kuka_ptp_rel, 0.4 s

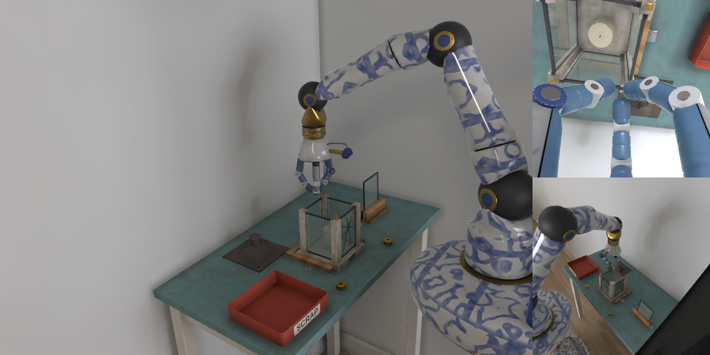R joints 29 29 44 98 -22 62 -48, 522 29 209, 1 1 -100, 35 94 1, 10, tips 0 -15 144, 10 5 143, -10 6 143. Torso joints 538. Base. Camera -167 1001 773, 61 -69 -40, -77 -64 -7

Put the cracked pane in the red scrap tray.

PTP_REL {A1 9.02, A2 -10.91, A3 0.80, A4 12.96, A5 7.32, A6 -5.34, A7 -1.27}
GRIP(24.3)
SET_thumb({thumb_x 0.0, thumb_y 1.2, thumb_z 0.3})
SET_index({index_x 0.2, index_y 0.6, index_z -0.4})
SET_middle({middle_x 0.9, middle_y -0.4, middle_z -0.4})
